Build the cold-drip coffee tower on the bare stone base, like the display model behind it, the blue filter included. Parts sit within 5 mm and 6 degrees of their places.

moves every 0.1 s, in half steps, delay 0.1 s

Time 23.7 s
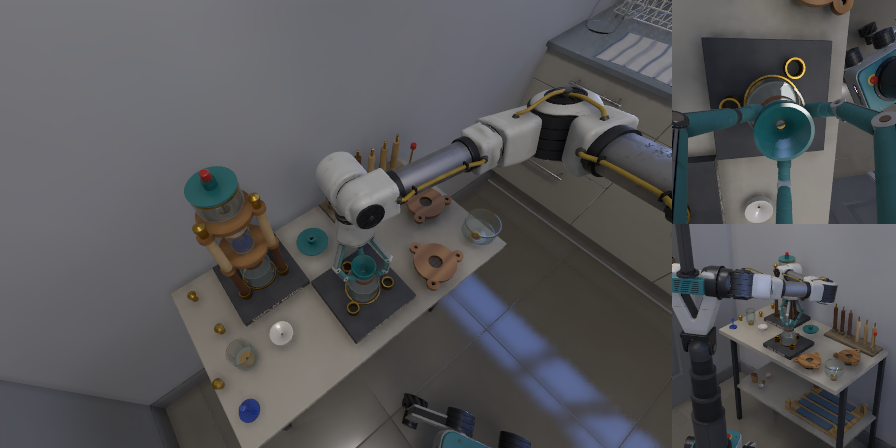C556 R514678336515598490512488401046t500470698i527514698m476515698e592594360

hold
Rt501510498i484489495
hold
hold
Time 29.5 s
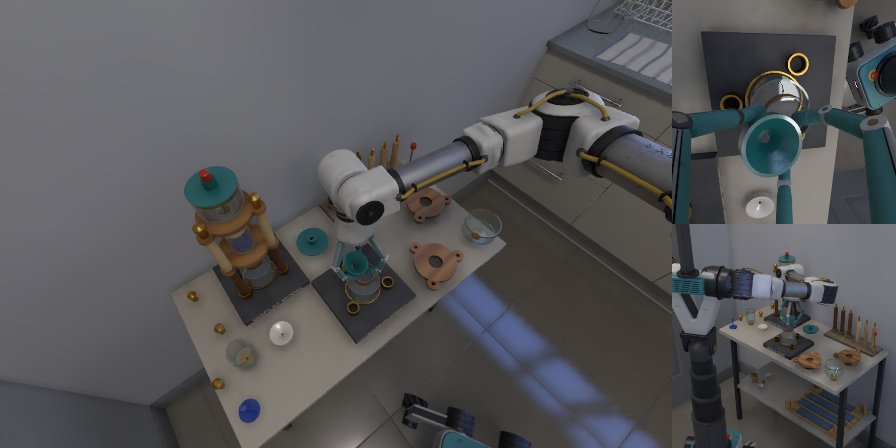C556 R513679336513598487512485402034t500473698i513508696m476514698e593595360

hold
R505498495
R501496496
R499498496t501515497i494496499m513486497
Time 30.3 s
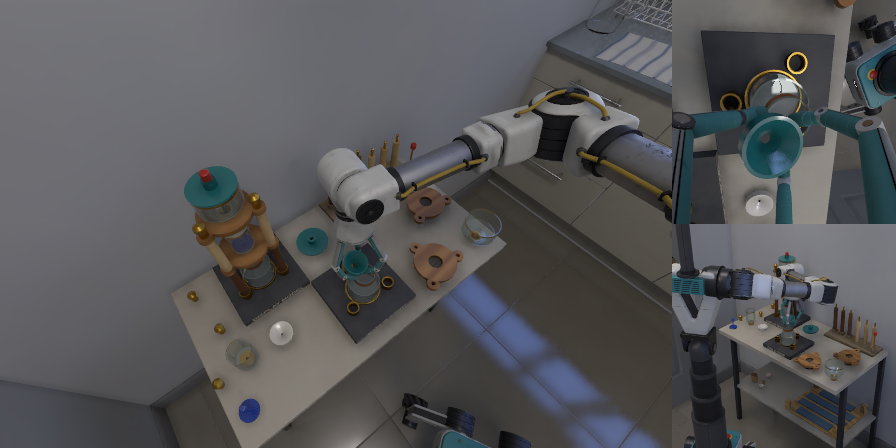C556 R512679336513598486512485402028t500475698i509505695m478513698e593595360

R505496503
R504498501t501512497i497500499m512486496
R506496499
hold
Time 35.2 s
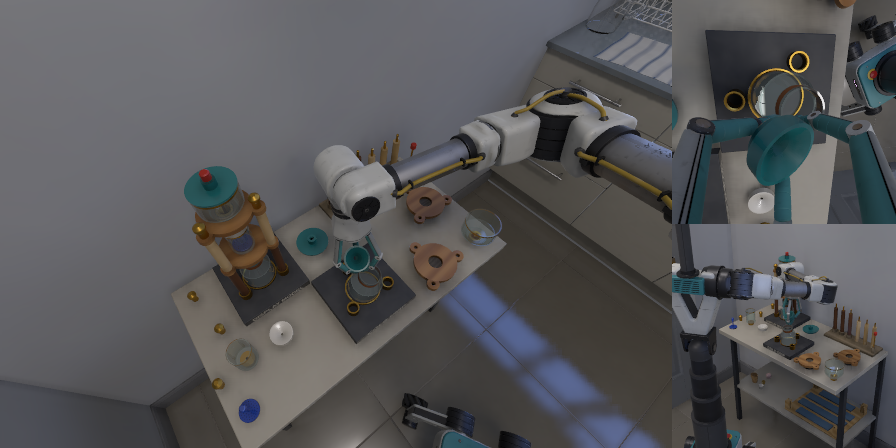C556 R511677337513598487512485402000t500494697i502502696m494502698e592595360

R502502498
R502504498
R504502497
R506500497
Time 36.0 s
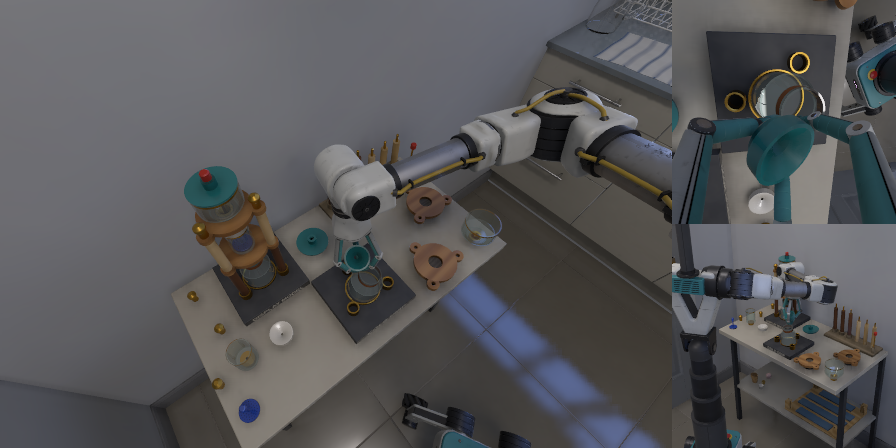C556 R511677337513598487512485402000t500494697i502503696m494501697e592595360

hold
R506500497
R506498497
R504500497
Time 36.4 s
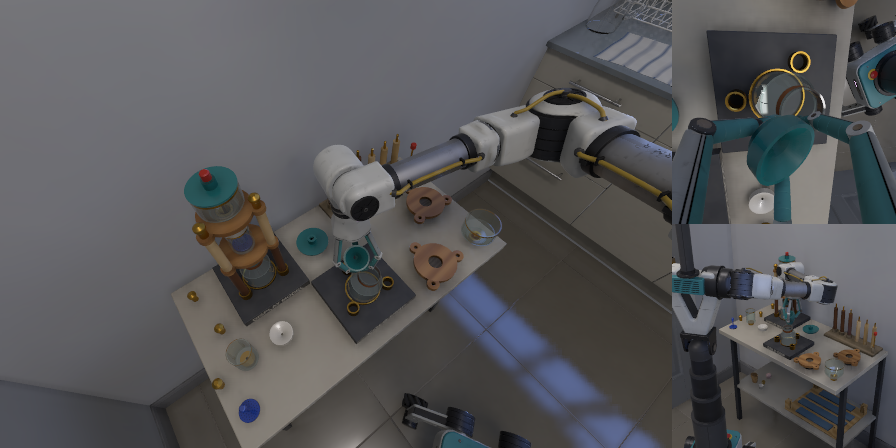C556 R511677337513598487512485402000t500494697i502503696m494501697e592595360

hold
R500502498
R499504496
R501504496
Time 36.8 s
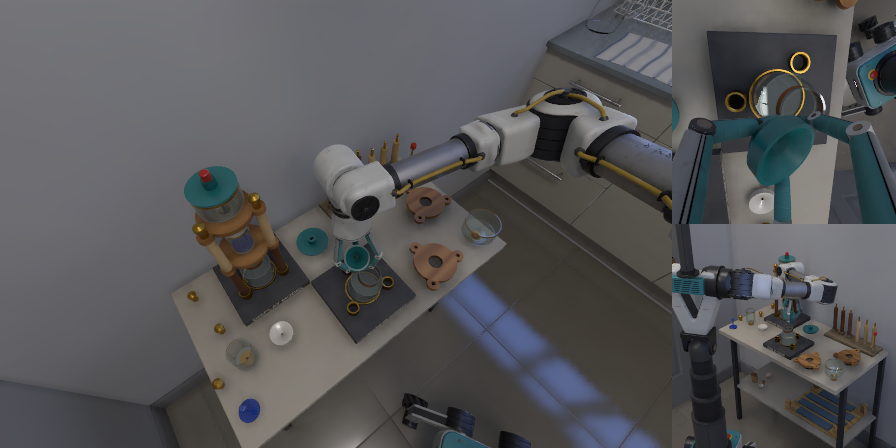C556 R511677337513598487512485402000t500494697i502503696m494501697e592595359

R508500497m514495495
R506498497
R504500497
R499502496
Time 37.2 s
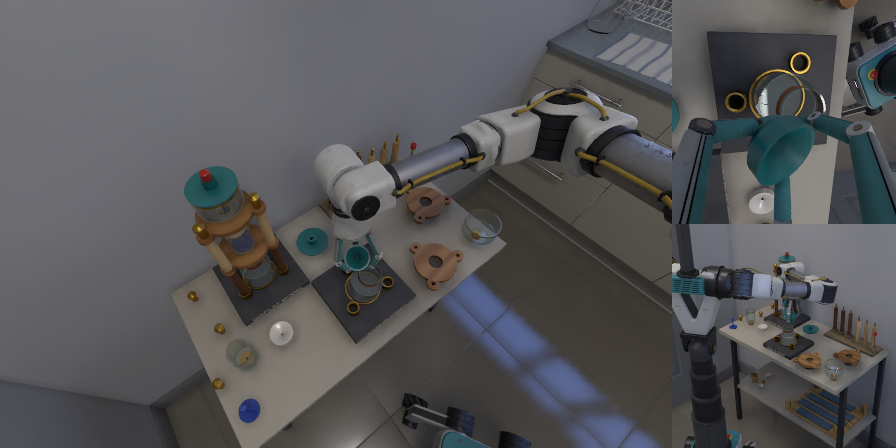C556 R511677337513598487512485402000t500494697i502503696m494501698e592595360

Rt500510496
hold
R504500497
R508498497
R505498495
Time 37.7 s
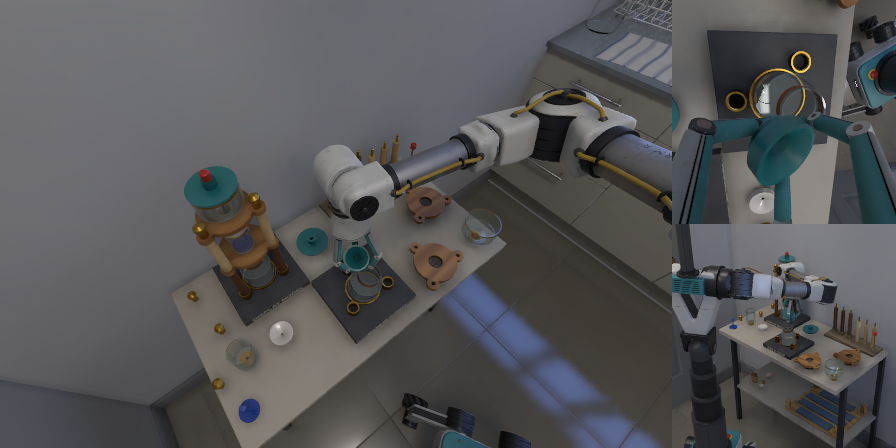C556 R511677337513598487512485402000t500494697i502503696m494501698e592595359

R501500496
hold
R499502496
R501504496
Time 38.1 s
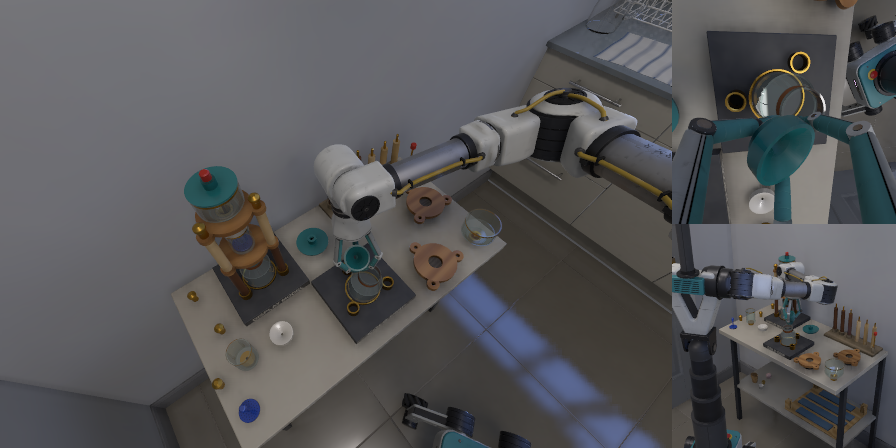C556 R511677337513598487512485402000t500494697i502503696m494501698e592595359

R506502497
R505498495
R503500495
hold
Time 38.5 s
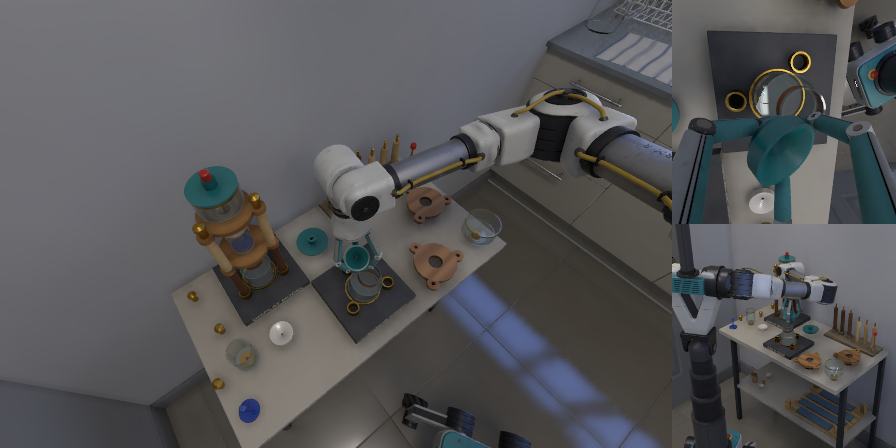C556 R511677337513598487512485402000t500494697i502503696m494501698e592595359

R499502496i490492496
hold
hold
R505500495t500509497m514494494
R505498495
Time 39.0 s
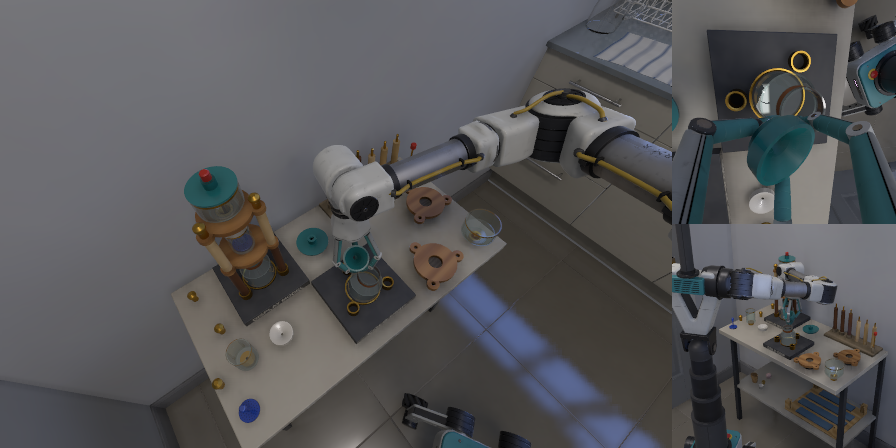C556 R511677337513598487512485402000t500494697i502503696m494501698e592595359

R503500495
hold
R499502496
R499504496
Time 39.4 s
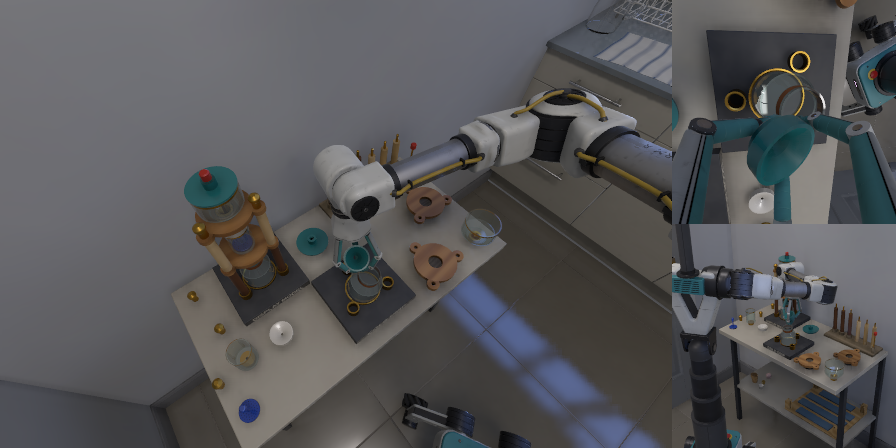C556 R511677337513598487512485402000t500494697i502503696m494501698e592595359

R501502496
R505500493
R505498495
R503500495
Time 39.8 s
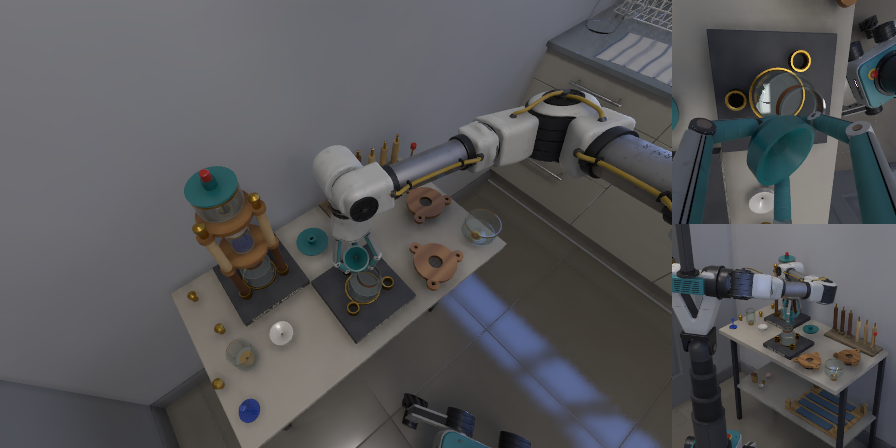C556 R511677337513598487512485402000t500494697i502503696m494501698e592595359

R500502498
hold
hold
R503500495
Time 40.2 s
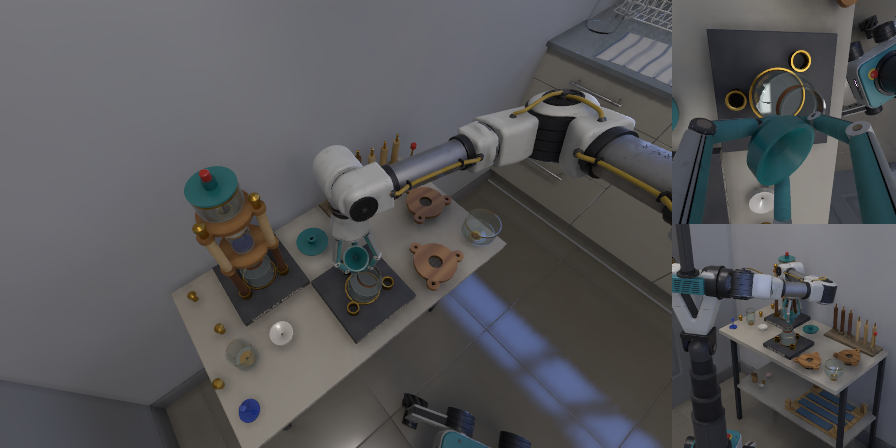C556 R511678337513598487512485402000t500494697i502503696m494501698e591595359

R505498493
R503498493
R501500496
R499502496
R500504498
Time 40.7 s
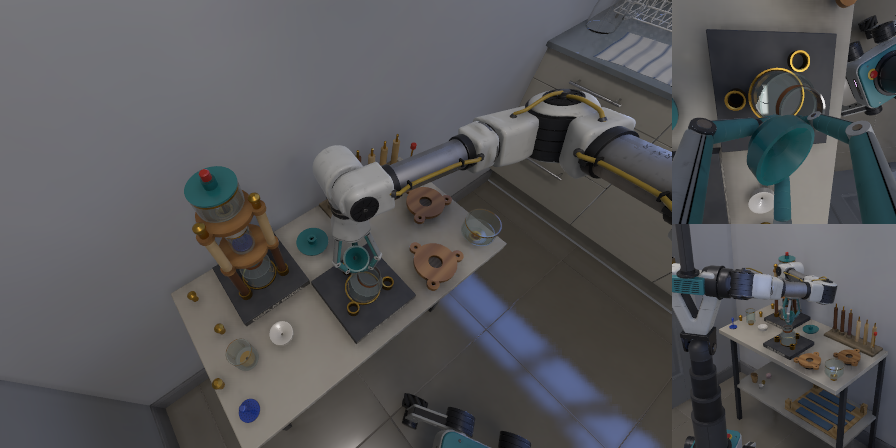C556 R511677337513598487512485402000t500494697i502503696m494501698e591595359

R499504496t500510496
hold
hold
hold
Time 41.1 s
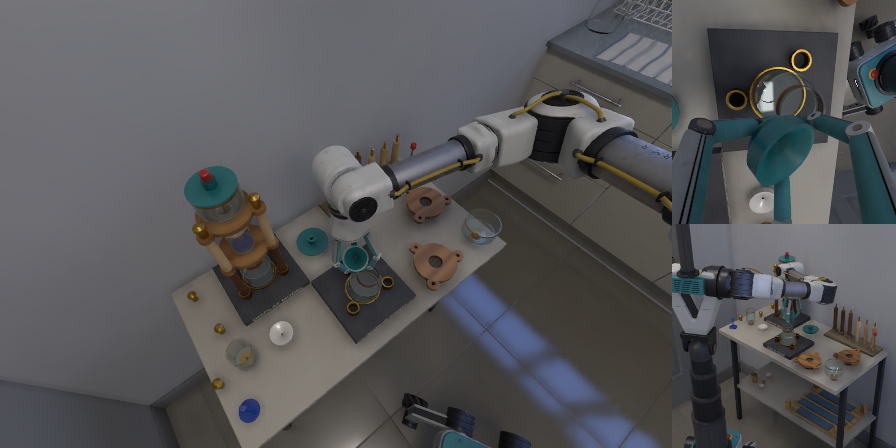C556 R510678337513598487512485402000t500494697i502503696m494501698e591595359

R501496496502500498500
R503494495m514495494
R503490495503500495500
R501488496
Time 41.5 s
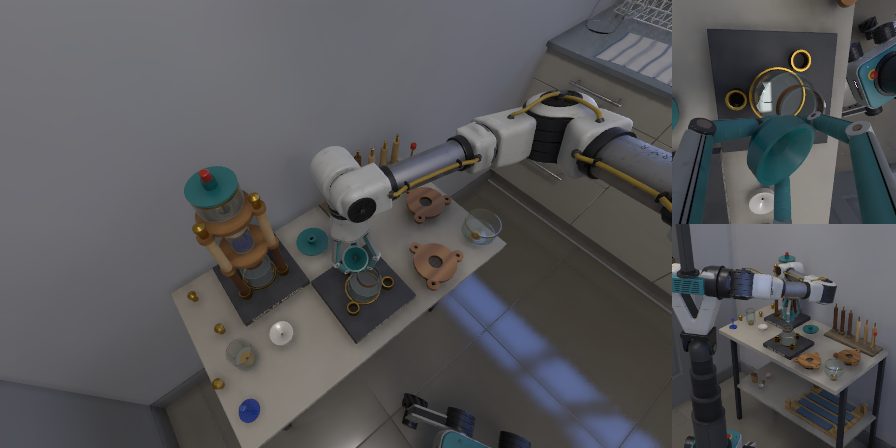C556 R511677337515598487512486402000t500494697i502503696m494501698e591595359

R501490496504500497500
hold
hold
hold
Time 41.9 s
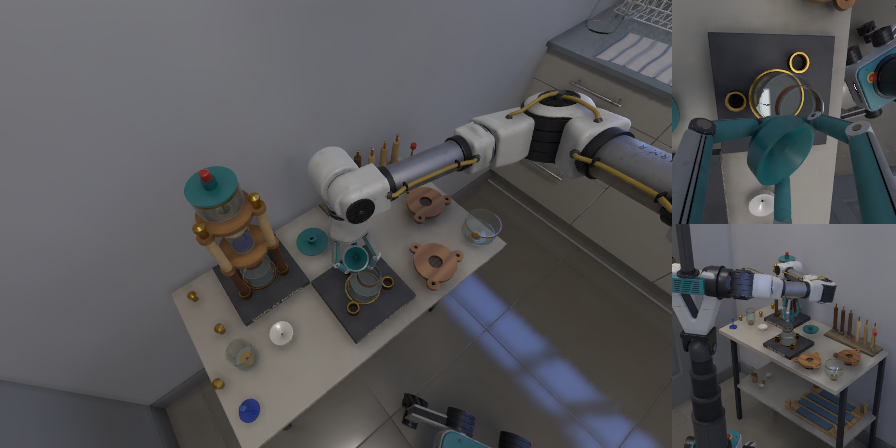C556 R511677337516598489511487402000t500494697i502503696m494501698e590595359

R500484498
R499474494
R491466483496502501500
R482470469494502501500
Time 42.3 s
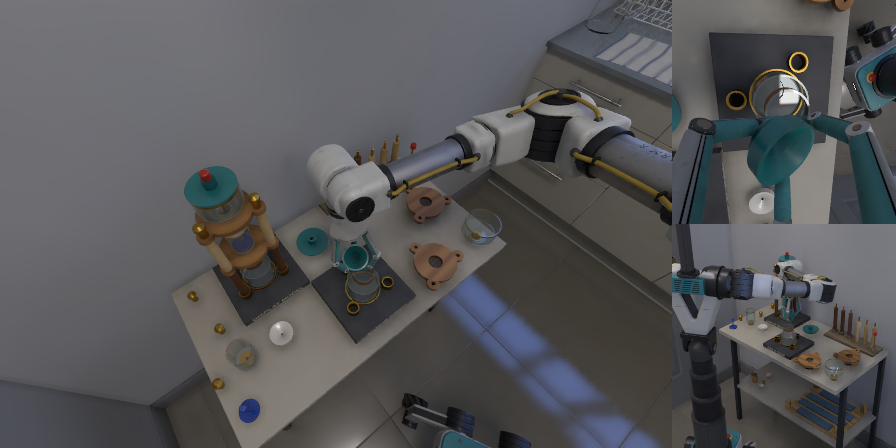C556 R510674336516598489511487402000t500494697i502503696m494501698e589594359

R468488445490502502500
R454512425486502502500
R445538410484502503500
R442556403482502503500
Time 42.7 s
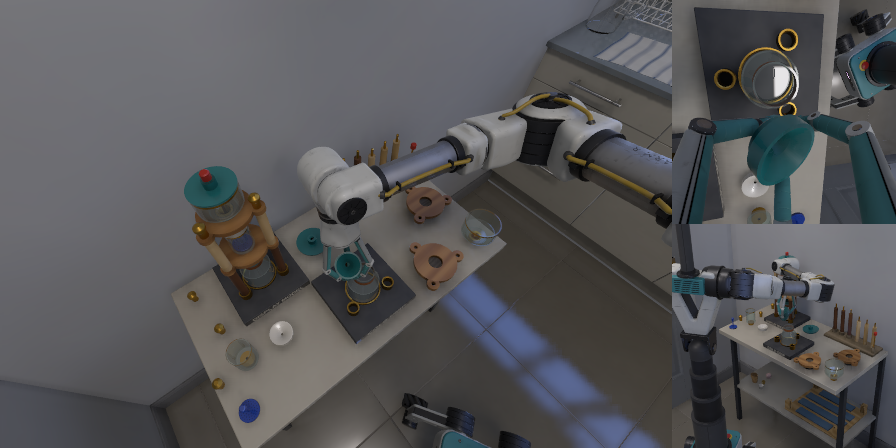C556 R504674326515597482510481402000t500494697i502503696m494501698e583597356

R442568401482502503500
R442572401482502503500
R442574403484502503500e443546453
R445574406484502503500
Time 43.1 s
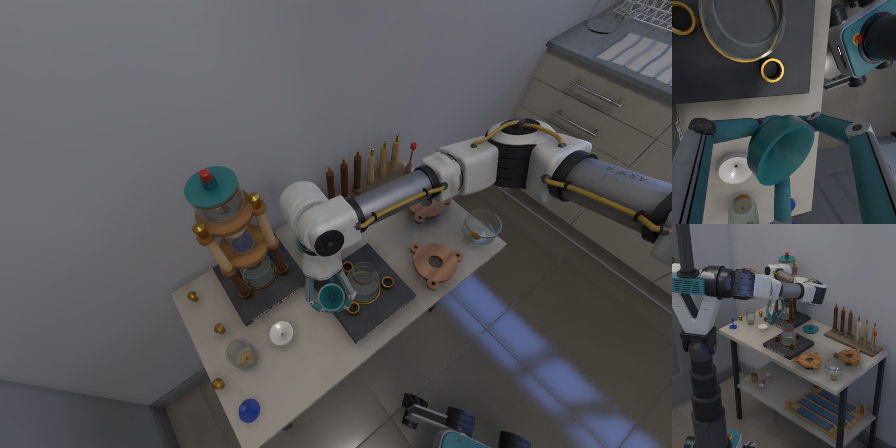C556 R494686311513595473510471405000t500494697i502503696m494501698e574605350

R454576423484502503500
R467578441487502504500
R480570465491502504500
R493560481
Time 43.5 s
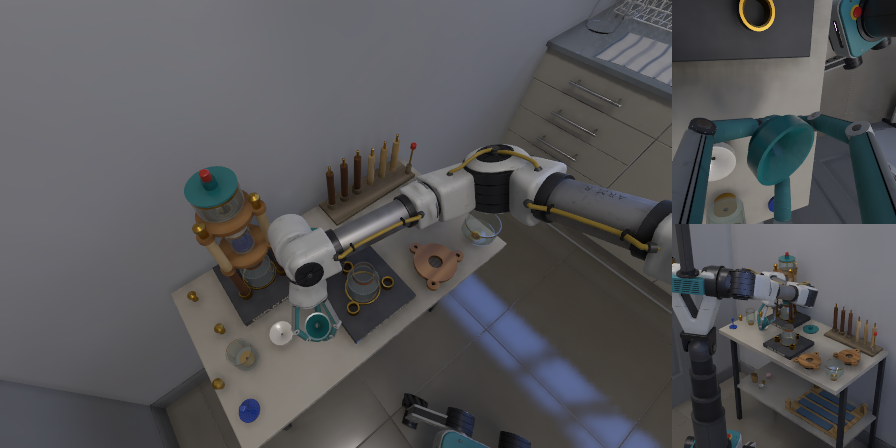C556 R488698300512593465509464407000t500494697i502503696m494501698e568611343

R497550492
R501548496
R502544500
R502538498
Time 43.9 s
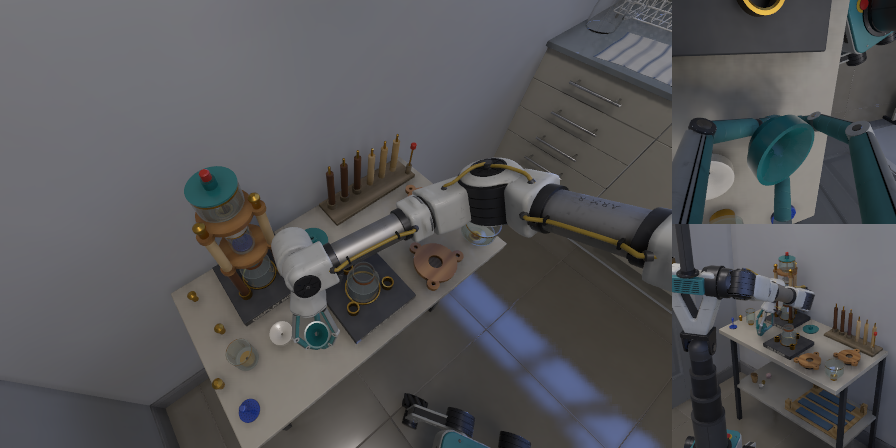C556 R487706299512593464509463407000t500494697i502503696m494501698e567615340

R502524498
R502512498
hold
hold
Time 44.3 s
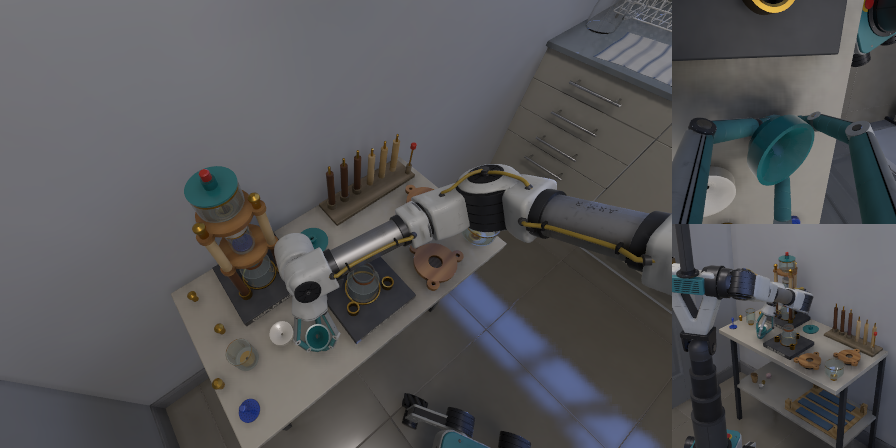C556 R487709299511593464509463407000t500495697i502503696m494501698e567617339

hold
R500496498t500505498i495496498m507497497
R500494498t500499500i500499500m500499500
R500492498i501500500m499500500
R502492498
R502492498502500502500t500500499i501500500m500501500
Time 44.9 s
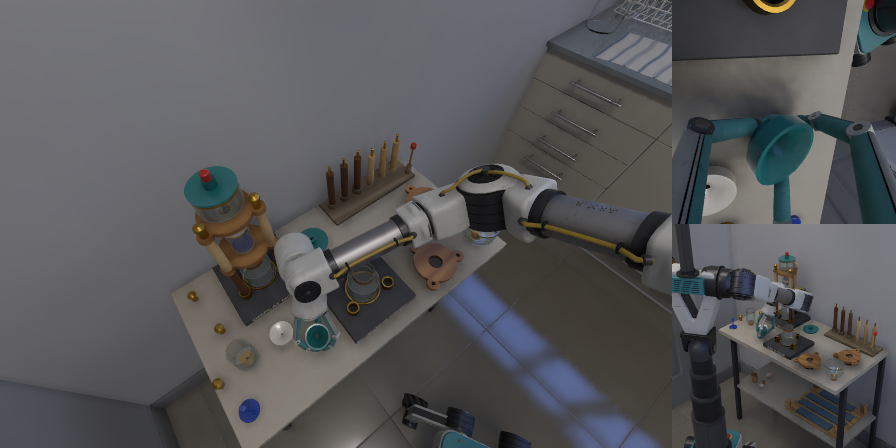C556 R487709299511593464509463407001t500493697i503504697m492502698e567616339

hold
R502494498504500501500t500494500i506503500m495504500
Rt500494501i505503501m495505500
R501494496504500501500t500486502i511505502m491507501
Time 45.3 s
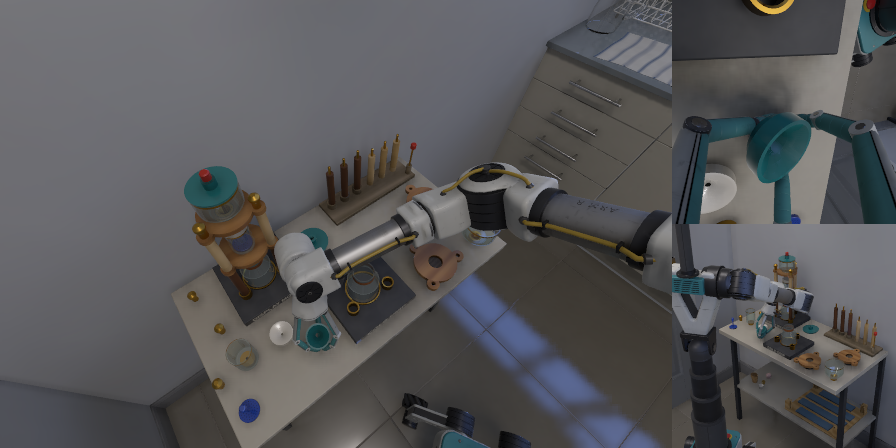C556 R487708299511593466509465407011t500487697i508506697m488505698e567616340

Rt500490502i507503502m496504501
R501494496504500501500t500485502i510505502m493505501
Ri505503501m497503500
R502498498504500501500t500483501i509505500m493505500
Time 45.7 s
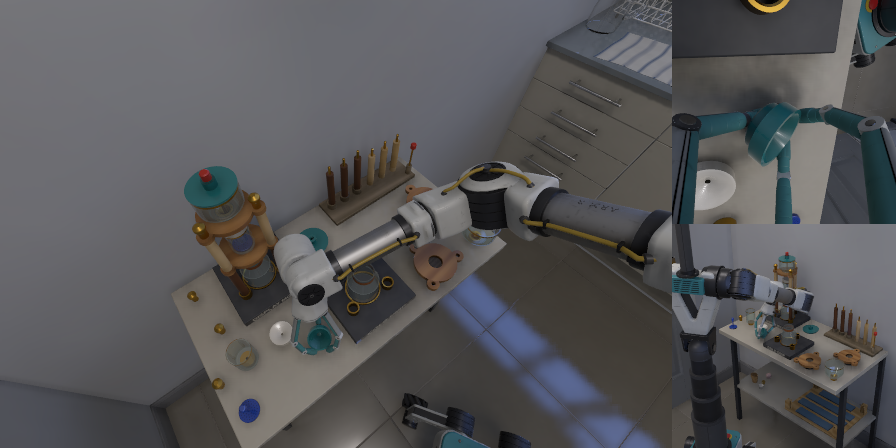C556 R487708299510594468510467406032t500476699i518511699m481511699e567616340

Rt500485501i506503500m495503500
R502500500t500486502
Rt500489502
hold
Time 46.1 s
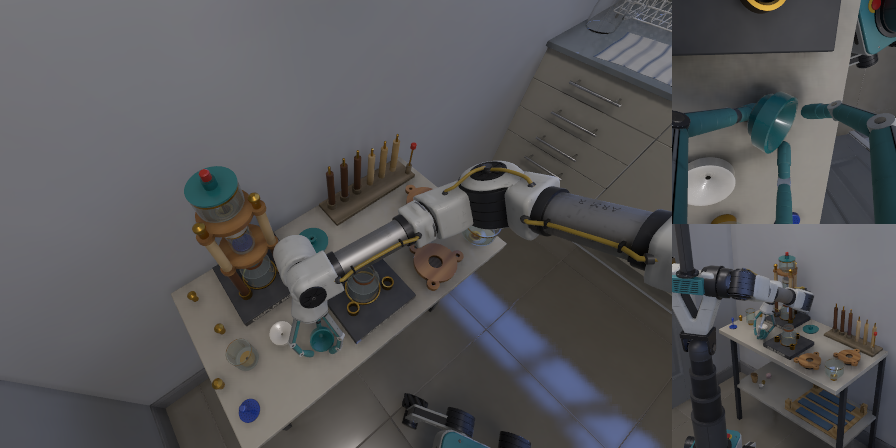C556 R487707299509595469510468406045t500469699i524514699m476514699e568616340

Rt500492502
hold
Rt500493502
Rt500489502i505503500m496503500
R502500500t500488501
R502496500i503502500m497502500
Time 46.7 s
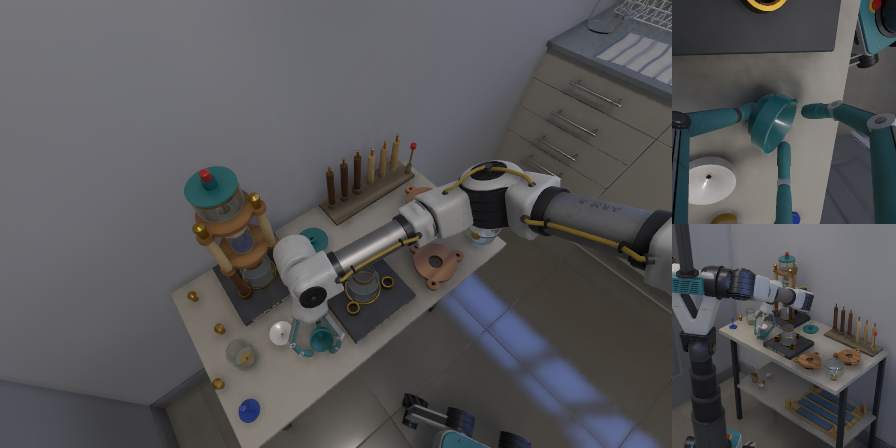C556 R487707299509595469510468406049t500468699i526515699m474515699e568615340

R500494500t500485501i504502500m496502500
R500496502500500500500t500488501
R500498502504500501500t500488501i505503500m495502500
R503500504509500503500t500490500i504503500m495502500
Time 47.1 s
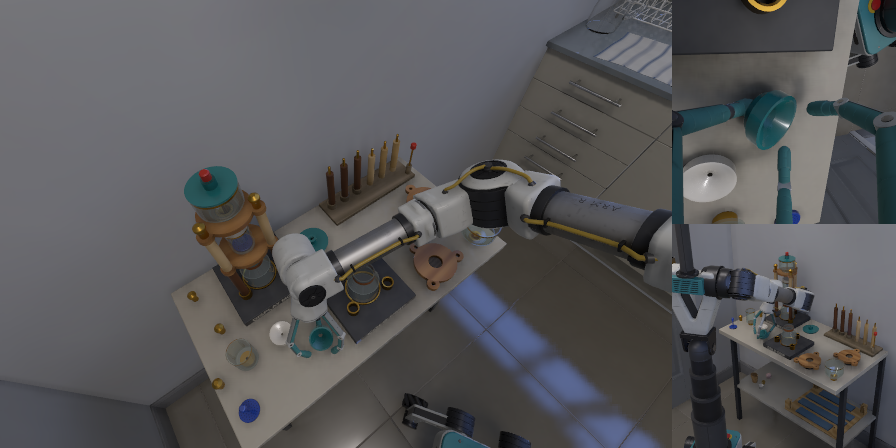C556 R487706299509595469510468406063t500458700i531518699m470518699e568615340

R503502504513500504500t500490500i504503500m495503500
R503504504517500505500t500491500i504502500m495503500
R501506506519500505500t500494500m497502500
R501506508519500507500t500497500e501494504
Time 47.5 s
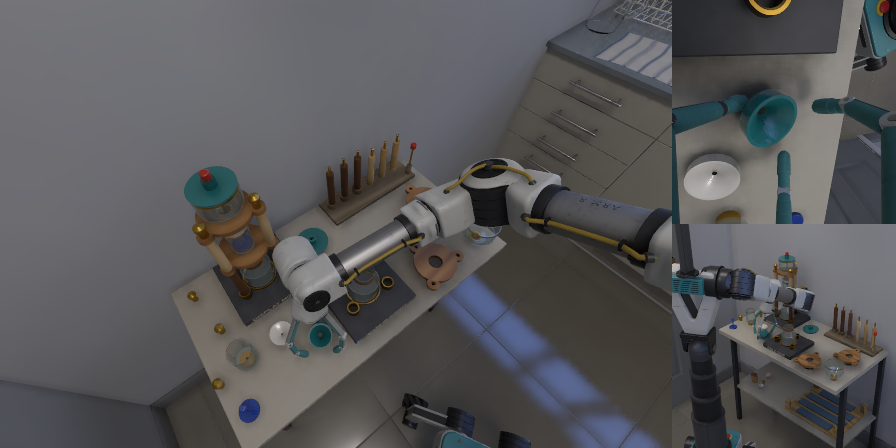C556 R486706301507597476510475404076t500450700i536521699m464521699e568615341

R502506510519500507500t500499500
R500506512519500507500t500501500
R500504512519500507500t500503500
R500500512519500507500t500504500
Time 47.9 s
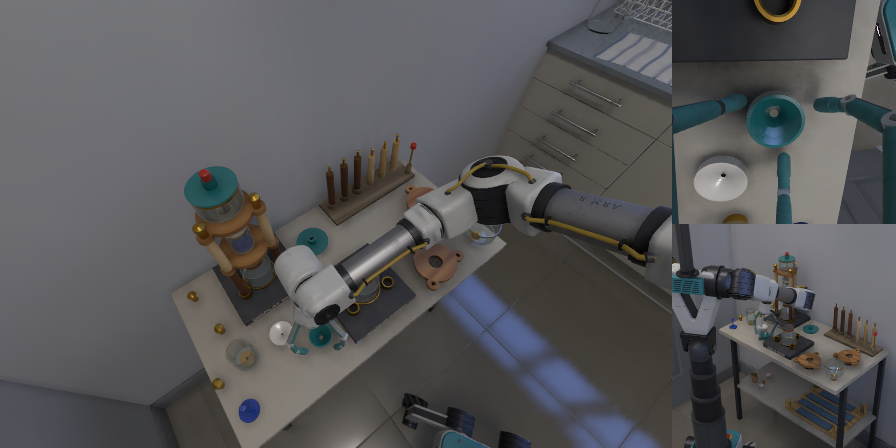C556 R486708303504599487511486402077t500450700i537521699m463521699e568614341

R500496510519500507500t500505500
R500494510517500505500t500505500
R499494506513500504500t500504500
R501496504511500502500
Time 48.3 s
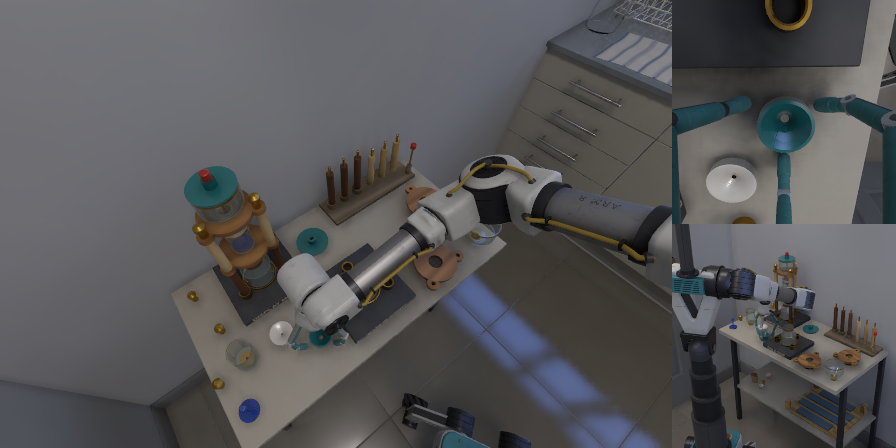C556 R486708306501600496511496401073t500456700i537521699m463521699e568614342

R500496502507500503500
hold
hold
hold
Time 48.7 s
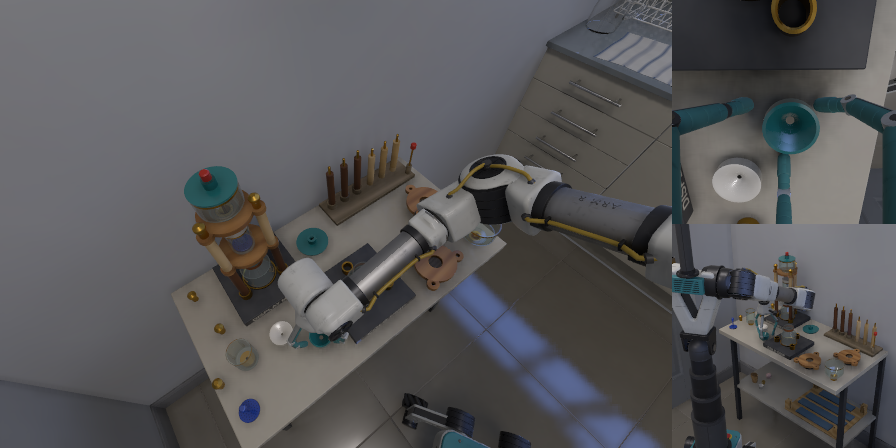C556 R486707307500600500511500401073t500457700i537521699m463521699e569614342

R503498493
R505498491t500503500i498499500m502499500
R504500489t500505500i496498500m504498500
R504500489t500505500
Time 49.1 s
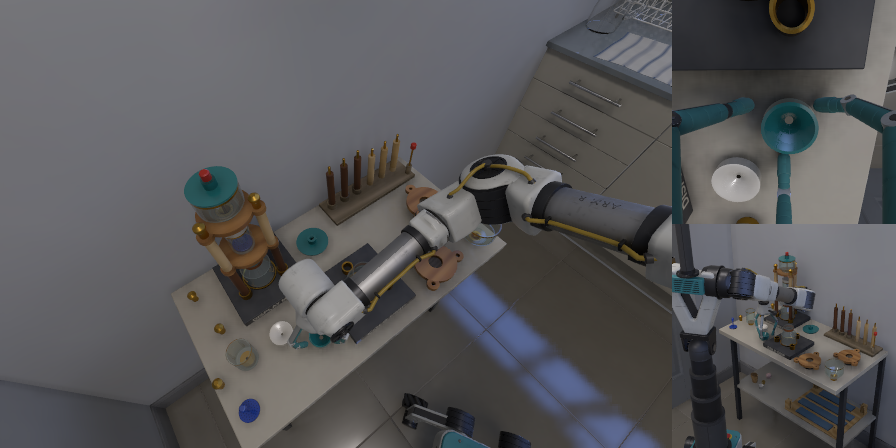C556 R486707306500600500511500401069t500460700i535520699m465520699e569614342

Rt500505500i496498500m504498500
R503498493t500505500i496498500m504498500
Rt500505500i496497500m504497500
Rt500506500i496497500m504497500
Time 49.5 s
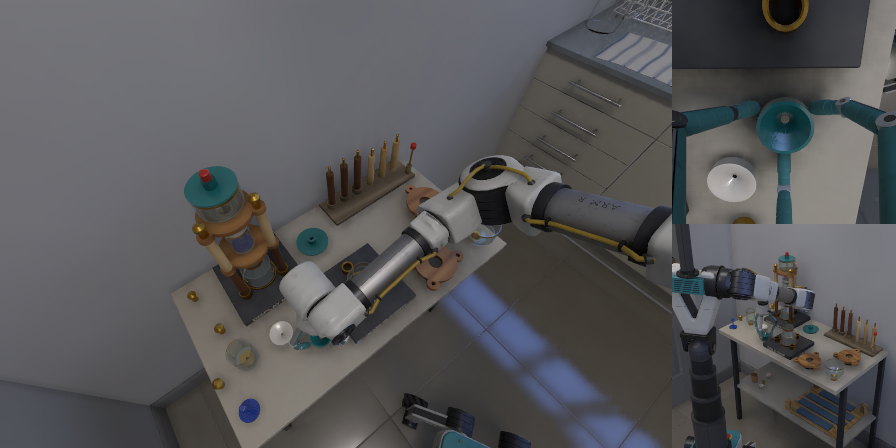C556 R486708305500600500511500401057t500466700i530518699m469518699e569614341

Rt500506500i496497500m504497500
Rt500504499i496498499m504498499
Rt500508497i489494497m511494497
Rt500513496i482489495m518490495
Rt500514496i481489495m518489495
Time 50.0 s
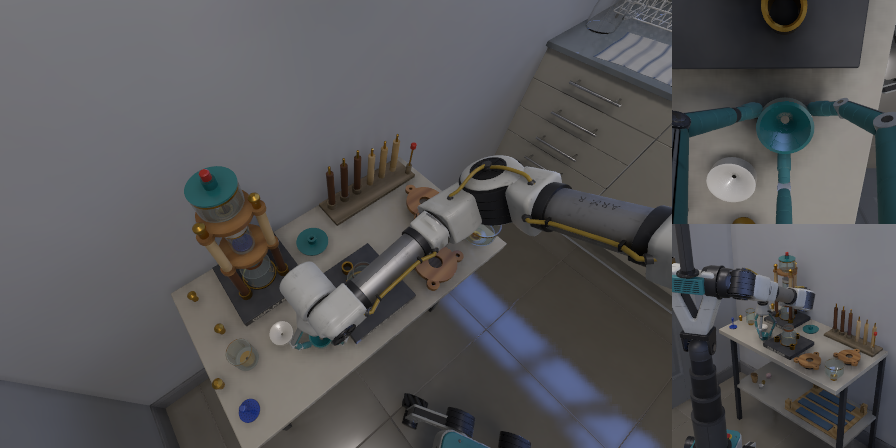C556 R486708305500600500511500401053t500468699i529517699m471517699e569614341

Rt500513497
R500494498
R500484498m518490495
R502468498
R507436503
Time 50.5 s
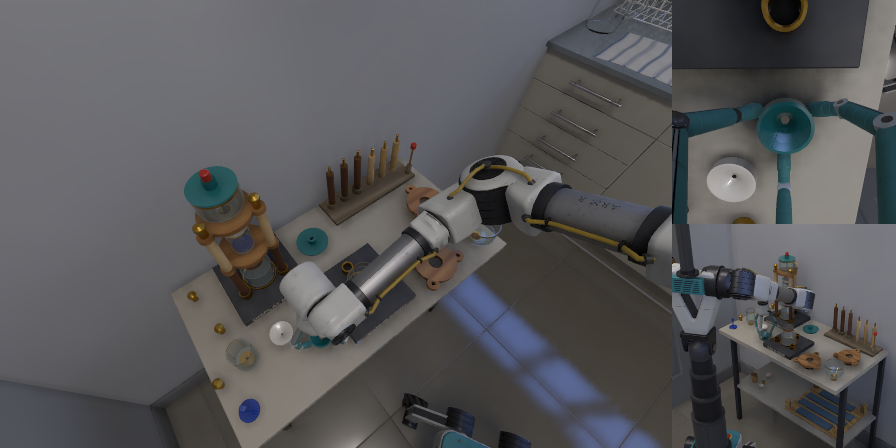C556 R486707305500600500511500401053t500469699i529517699m471517699e569614342

R512408510
R525384524
R538378540
R553382558
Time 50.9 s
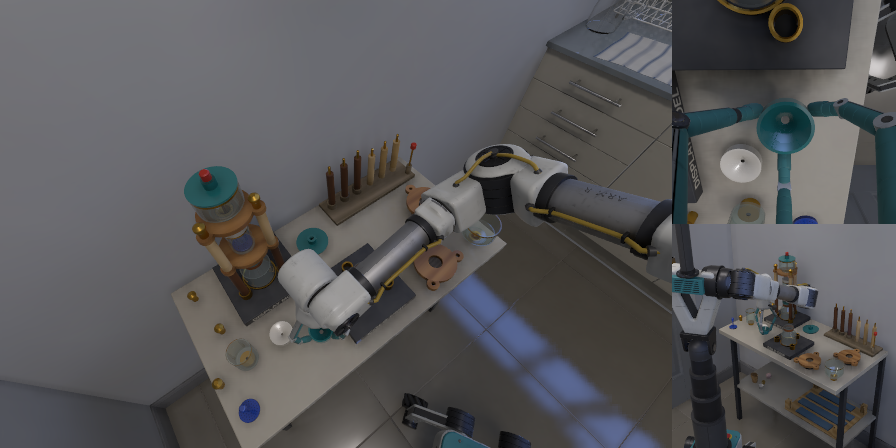C556 R488693308499600500511500401053t500469699i529517699m471517699e572607347

R566394572
R576404584
R581414589500498498500e595436556
R581424591
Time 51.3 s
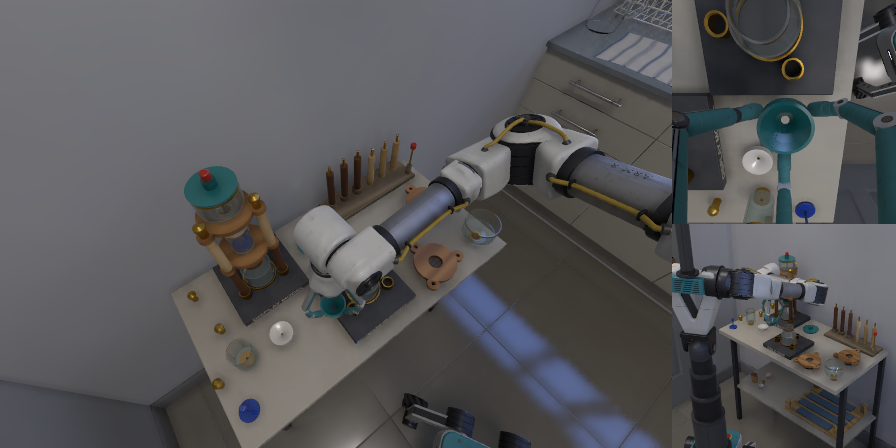C556 R498677319499600500511500401053t500469699i529517699m471517699e585598356

R580438587
R568466573
R553494556
R534520533t500512498m518491496
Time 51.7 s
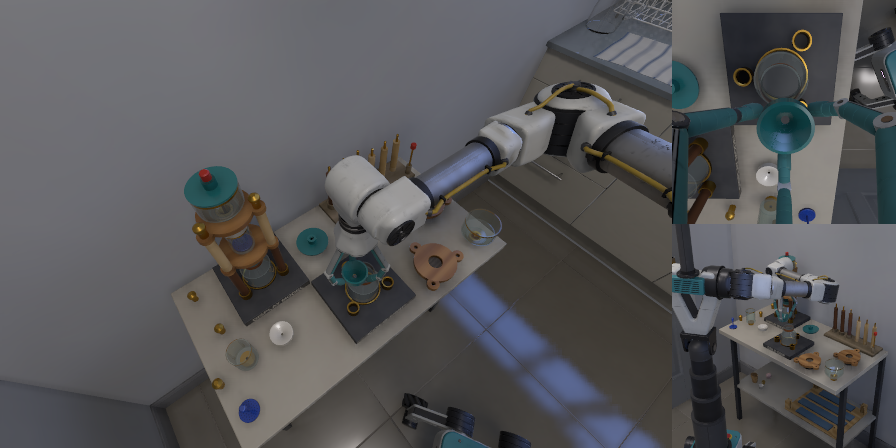C556 R510669333499600500512500401053t500469699i529517699m471517699e599591362

R517530517
R507526505
hold
hold
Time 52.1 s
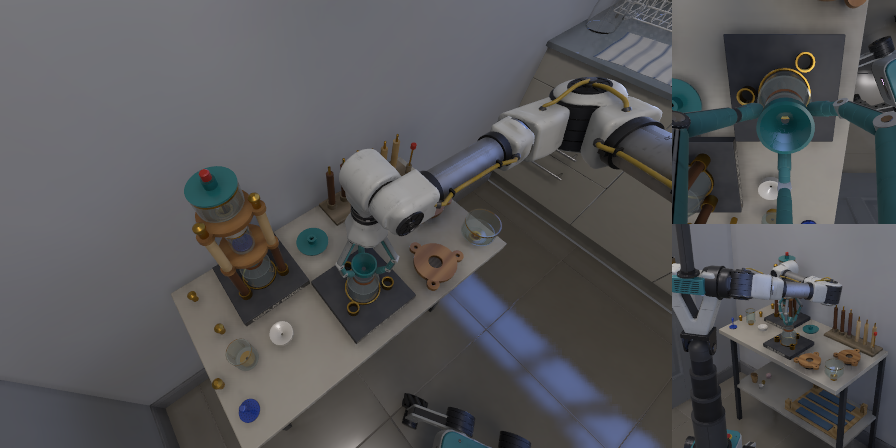C556 R513673336500600500512500401053t500469699i529517699m471517699e601592362

hold
hold
hold
R500502498
R500506498
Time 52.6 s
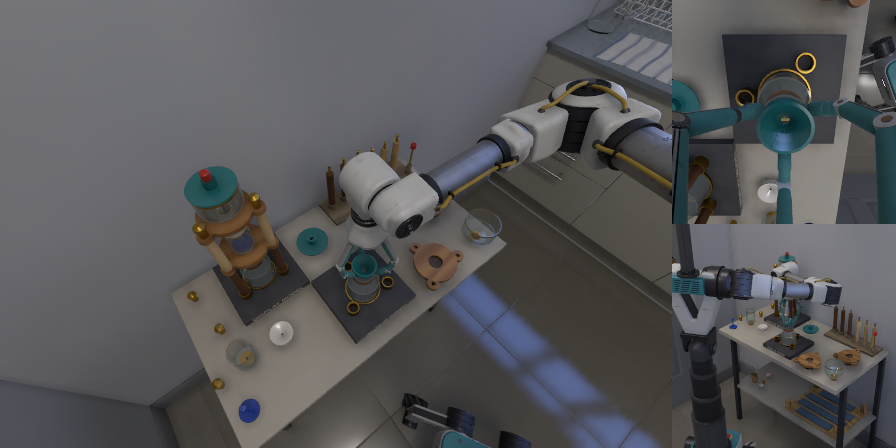C556 R513674336500600500512500401053t500469699i529517699m471517699e601592362

R500510500498500500500
R502512500
R502512500
R502512498
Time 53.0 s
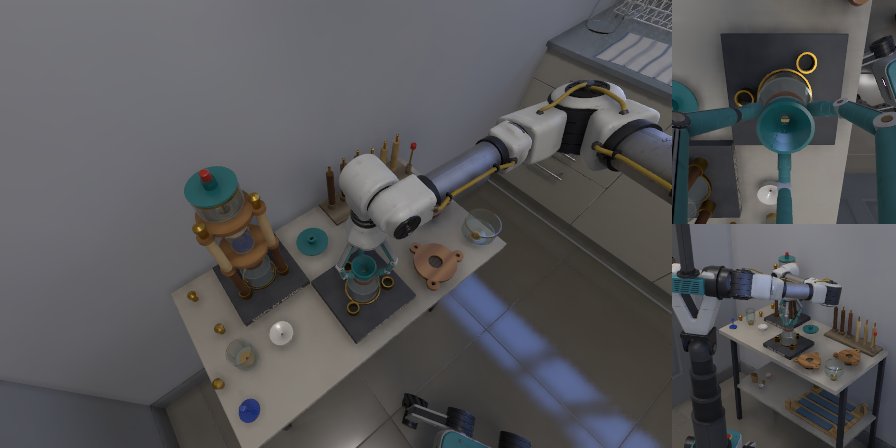C556 R513676336500600499512499401053t500469699i529517699m471517699e601593362

R502510498
R499510496
R502512498
R502512498
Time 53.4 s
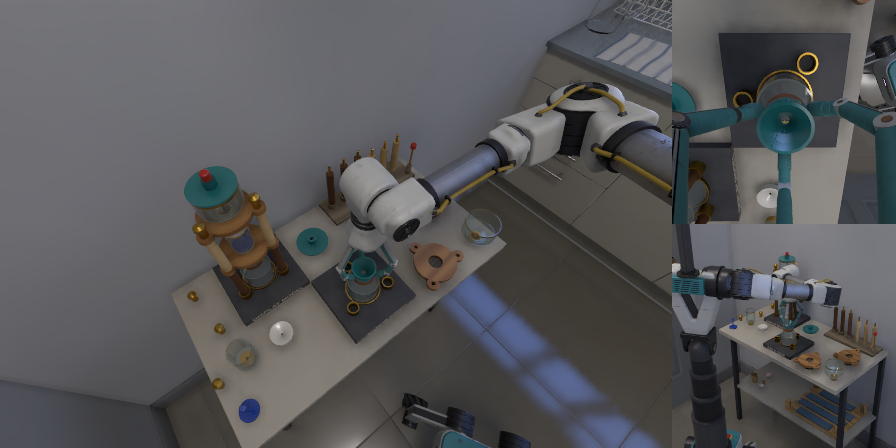C556 R513678336500600499512499401053t500469699i529517699m471517699e601594361

R502510498
hold
hold
Rt500511498i482491495m516492496
Rt500505499i492496498m507496498
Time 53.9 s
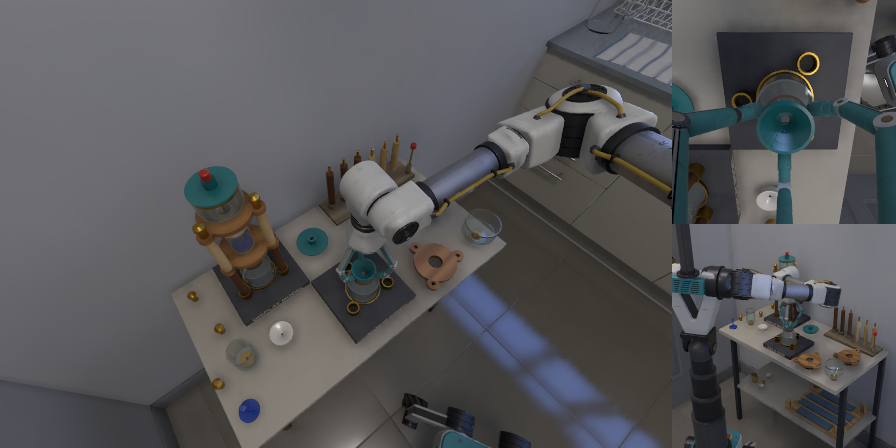C556 R513679336500600499512499401053t500469699i529517699m471517699e601595361

Rt500499500i501500500m500500501
Ri501500500m499501500
R502498498t500498500i501500500m499501500
R502494498t500498500i502501500m498501499
R502484498t500496500i503502500m497502500
R500468498t500490500i508504500m493504500
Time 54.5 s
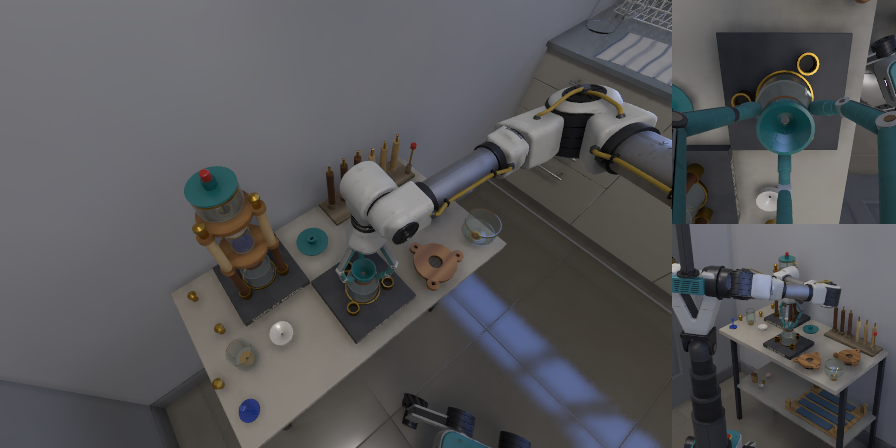C556 R513679336500600499512499401060t500465699i532519699m468519699e601594361

R498450502500504502500i506503500
R496438511500508502500t500503500i497498500m503498500
R490436536502512502500t500512500i490494500m510494500
R481442564502516502500i490494500
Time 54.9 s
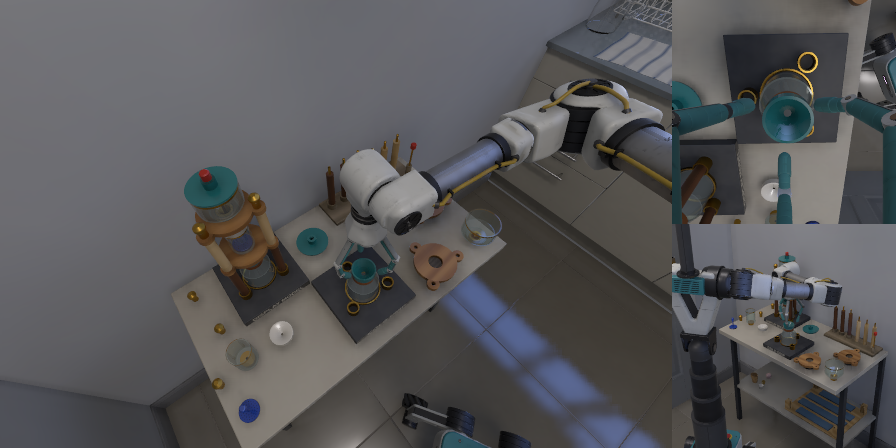C556 R513671338499600499509499400061t500464699i532519699m468519699e602592362

R472446594505520503500t500511500i490494500m510494500
R467450613505524503500t500502500i497498500m503498500
R463450624505526503500t500506499i491495498m508495498e491474504
R462452627505528505500t500502500i497499500m502498500
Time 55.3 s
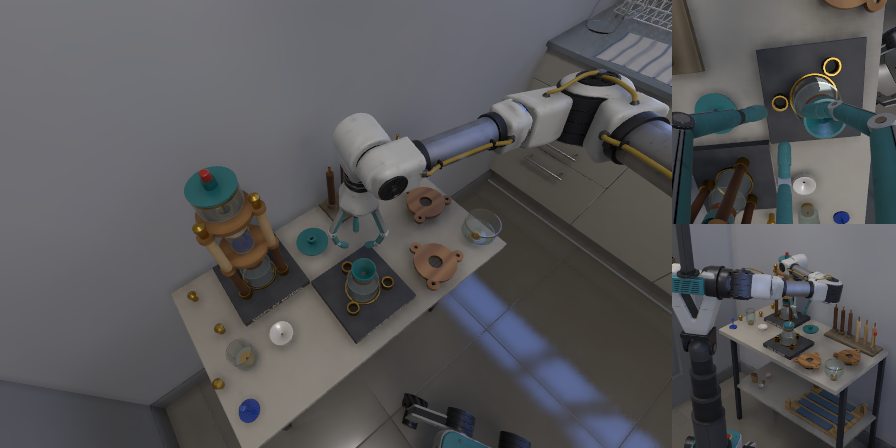C556 R508663355498600501497501400042t500473699i524513699m477514699e601588363

R460456629507528505500i497498500m503498500
R462462631507528505500t500507499i492495498m508495498
R463468633507526505500t500500501i499500500m501500500
R461474633507526505500t500505499i493496499m506496499
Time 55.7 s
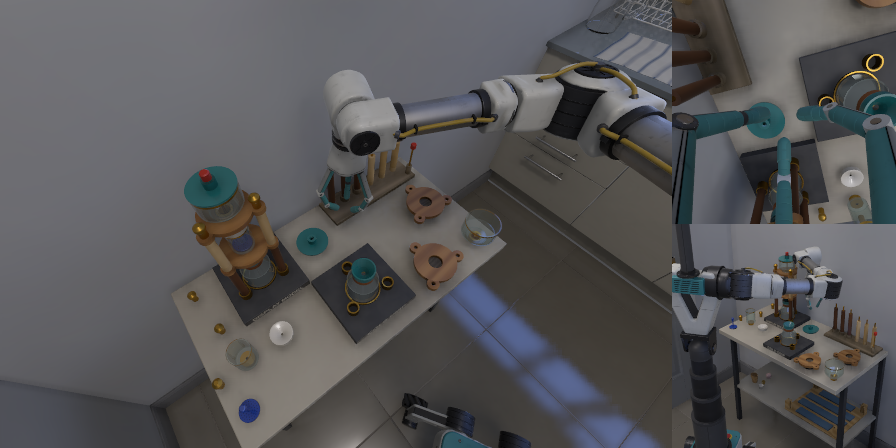C556 R501658376496600504482503402026t500479698i516509698m484509697e596586362

R461480635505526505500t500496501i505503502m495503502
R460484631505526507500
R466490618505524507500
R473498598507522505500
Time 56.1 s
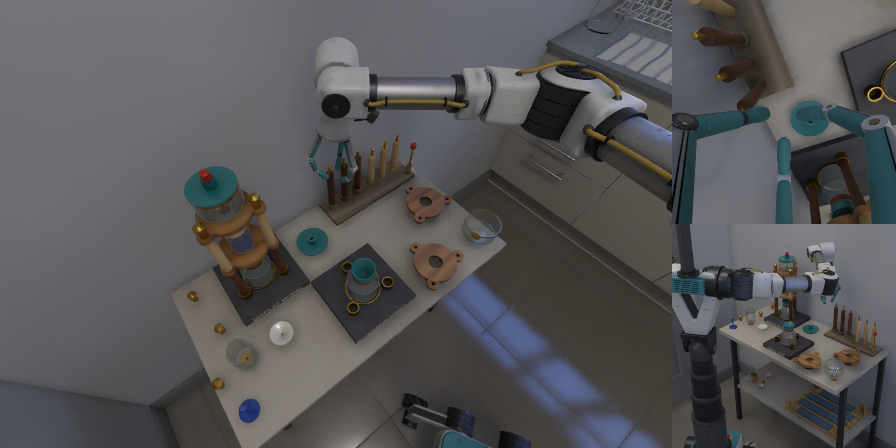C556 R495655397494600506469504405035t500476699i520512699m479512699e587585360

R482508568505518503500
R489516541505514503500
R495516517
hold
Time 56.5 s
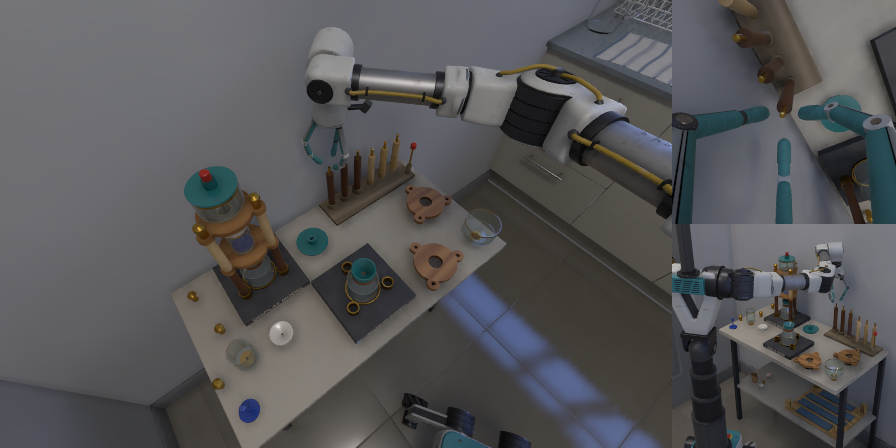C556 R492657406493599509461505408036t500475699i521512699m479512699e581586358

R502502498
hold
hold
hold
